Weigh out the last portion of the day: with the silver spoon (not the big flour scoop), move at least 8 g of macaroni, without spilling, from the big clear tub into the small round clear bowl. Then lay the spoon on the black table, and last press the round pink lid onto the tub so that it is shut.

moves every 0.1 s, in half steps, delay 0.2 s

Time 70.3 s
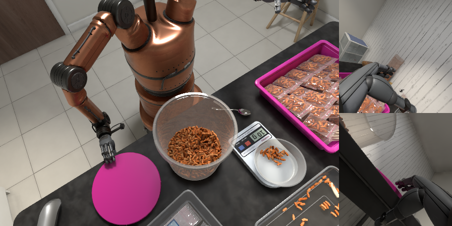C560 R424717319535542416516409461081t513489603i518589604m504589606r489590602e398648375 L582603389516504401401501484080t513510603i518411604m503411605r489410602e539561491

R500512504
R495510510
R488506517
R484502522
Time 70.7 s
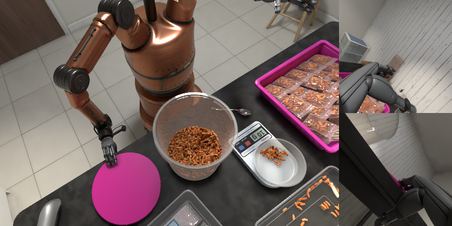C560 R424720319535542416516409461081t513489603i518589604m504590606r489590602e398650375 L582603389516504401401501484080t513510603i518411604m503411605r489410602e539561491

R483500526
R483500524e479498512
R483500524e468500519
R483500526m500499499e459500526
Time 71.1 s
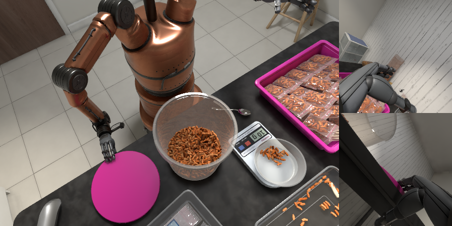C560 R421720324535542416516409461081t513489603i518590604m504590606r489590602e395650377 L582603389516504401401501484080t513510603i518411604m503411605r489410602e539561491

R483498524e463498524
R483498524e476502518
R486498523500500500500e480496514
R488494519m500500501e478496516
